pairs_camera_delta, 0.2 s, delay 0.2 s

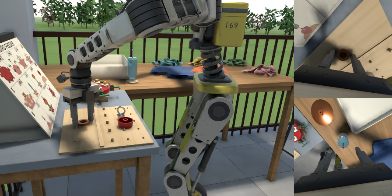R -79 -323 1296, -3 95 32, 10 -32 94, 76. L -218 74 813, -3 94 33, 64 -23 74, 52. Base. Camera 1163, 3 -95 -32

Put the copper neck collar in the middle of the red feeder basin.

R: position x=+0 y=+0 z=+0 rotation rx=+0.0 ry=+0.0 rz=-0.1 | L: position x=+0 y=+1 z=+0 grip=-40 | base forward=+0 left=+0 turn_left=+0.0
